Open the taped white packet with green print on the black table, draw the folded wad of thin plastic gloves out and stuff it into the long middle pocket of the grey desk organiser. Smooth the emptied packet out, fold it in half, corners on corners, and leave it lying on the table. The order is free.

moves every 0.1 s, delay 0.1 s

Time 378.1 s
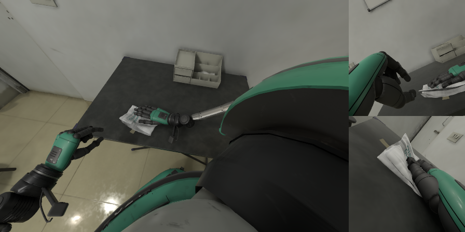C557 R479640327457589516417454533030t555604574i526643597m504653602r482645597l460623586e590560314 L441599290537564567492574434008t515470624i515437626m506457574r490460566l479461560e408572161

L499499500e501501499
hold
hold
R500489500
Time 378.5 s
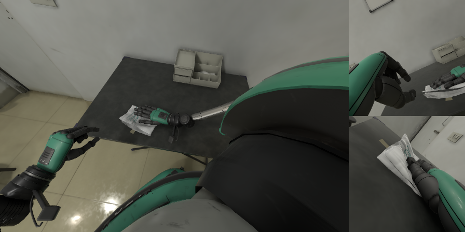C557 R479640327457589516417454533030t555604574i526643597m504653602r482645597l460623586e590560314 L441598290537564568493575434008t515470624i515437626m506457574r490460566l478461560e408572160

R500477500
R500469501
R500471498
R499479488500501500500
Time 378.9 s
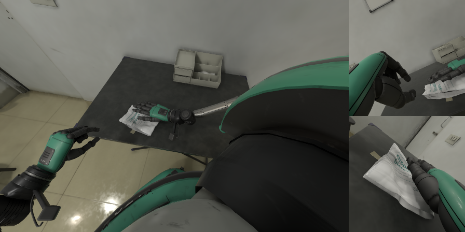C557 R479632327458589517417454533030t555604574i526643597m504653602r482645597l460623586e592556314 L441598290537564568493575434008t515470624i515437626m506457574r490460566l478461560e408572160

R498489478500502500500
R497495471500502500500
R497497472500502500500
R498498481
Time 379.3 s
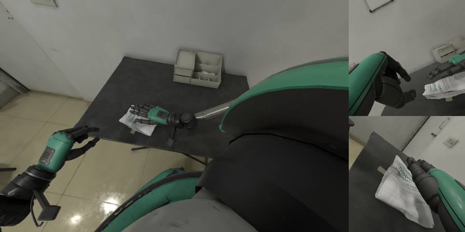C557 R478627317458589518418454535030t555604574i526643597m504653602r482645597l460623586e593554314 L441598290537564568493575434008t515470624i515437626m506457574r490460566l478461560e408572161

hold
hold
hold
R483505495499500498500
